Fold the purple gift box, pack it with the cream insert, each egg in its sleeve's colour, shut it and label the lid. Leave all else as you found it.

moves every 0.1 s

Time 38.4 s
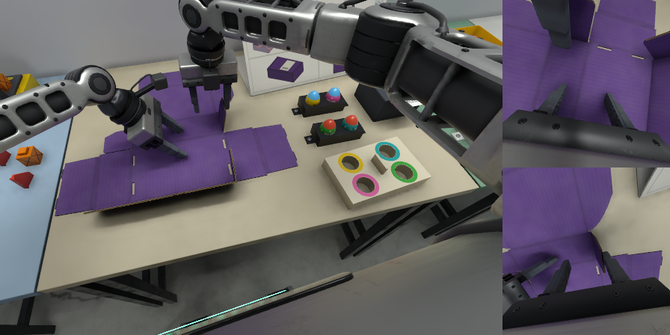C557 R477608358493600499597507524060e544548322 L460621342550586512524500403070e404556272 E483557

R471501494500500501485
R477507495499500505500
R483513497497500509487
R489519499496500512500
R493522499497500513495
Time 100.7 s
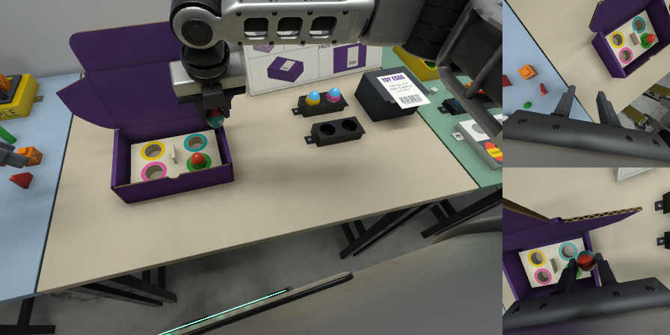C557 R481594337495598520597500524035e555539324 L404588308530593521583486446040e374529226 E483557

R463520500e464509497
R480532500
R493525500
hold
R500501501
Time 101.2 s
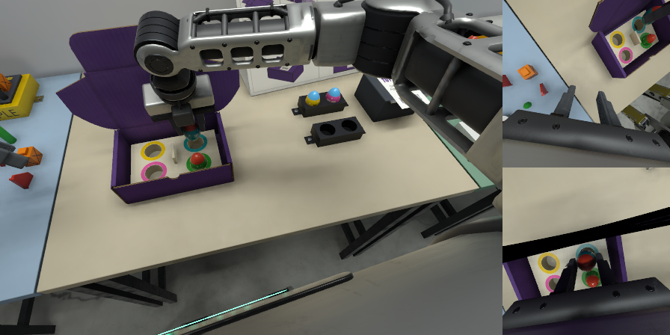C557 R470604337495598520597500524035e544544322 L404588308530593521583486445040e374529226 E483557

hold
hold
R501508500
R501515500
R500519500
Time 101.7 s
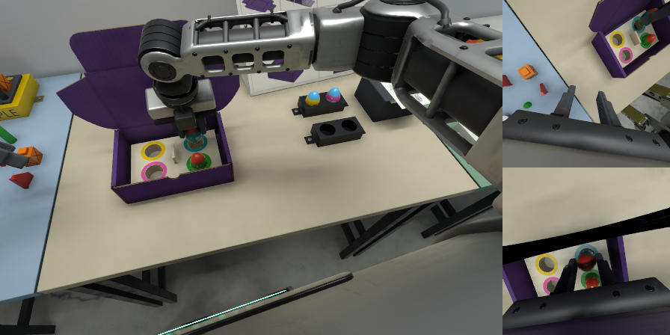C557 R470607337495598520597500524035e544546322 L404588308530593521583486445040e374529226 E483557

R500518500
R500514500
R500510499
hold
R500501500500500500511
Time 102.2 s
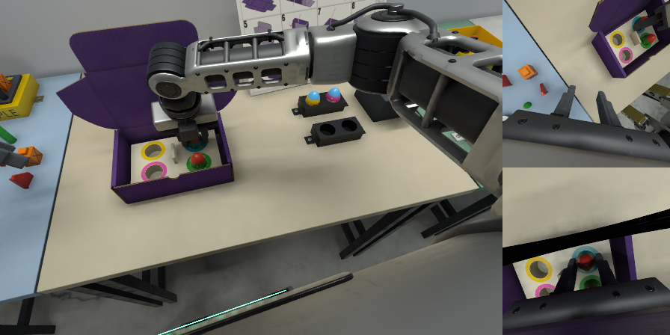C557 R470613337495598520597500524035e544549321 L404588308530593521583486445040e374529226 E483557

hold
hold
hold
hold
hold
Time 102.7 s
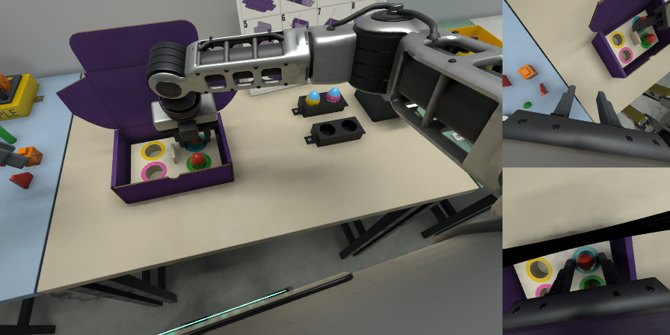C557 R470613337495598520597500524046e544549321 L404588308530593521583486445040e374529226 E483557

R500497500
R500480500
R503463501
R516464502e518481506
R531477503e532486505
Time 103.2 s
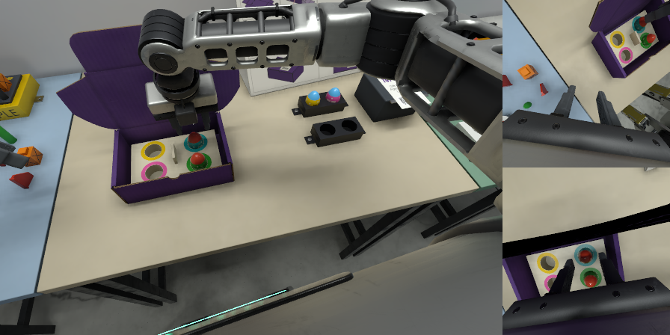C557 R473602338495598521597500524046e548544323 L404588308530593521583486445040e374529226 E483557

R542489504e541490503
R548495505
R550498506
R550499507
R550501509
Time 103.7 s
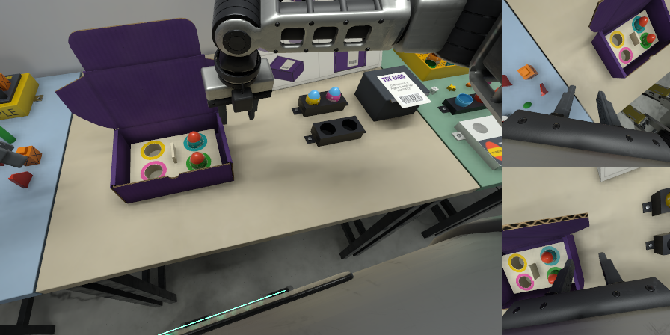C557 R497598340495598520597500524046e572540322 L404587308530593521583486445040e374529226 E483557

R550501512
R547502516e539493485
R544503521
R540504528
R537505533500501500500
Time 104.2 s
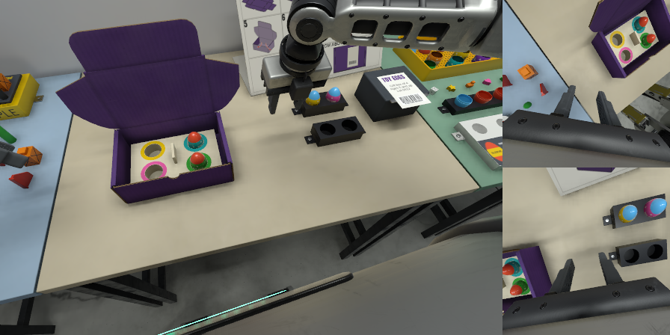C557 R522599350495598520597500524046e592539314 L404587308530593521583486445040e374529226 E483557

R534505537
R534506538
R534506538
R531505535
R520502522
